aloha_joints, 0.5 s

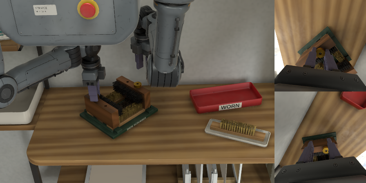R joints 5 -5 -5 91 -37 -98 -95, 438 -132 155, 0 0 -100, -67 -74 0, 43. L joints -8 5 -34 101 -8 -92 -51, 309 45 117, 0 0 -100, 100 -5 0, 27. Torso joints 604. Base. Camera -925 -237 985, 82 8 -57, 7 -100 -5
[-0.142, 0.089, -0.595, 1.765, -0.134, -1.597, -0.889, 0.29, 0.080, -0.096, -0.086, 1.591, -0.651, -1.712, -1.662, 0.46, 0.604, 0.000, 0.000, 0.000]

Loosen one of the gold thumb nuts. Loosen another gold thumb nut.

[-0.113, 0.109, -0.714, 1.757, 0.325, -1.608, -0.184, 0.00, 0.081, -0.095, -0.086, 1.590, -0.651, -1.711, -1.662, 0.46, 0.604, 0.000, 0.000, 0.000]
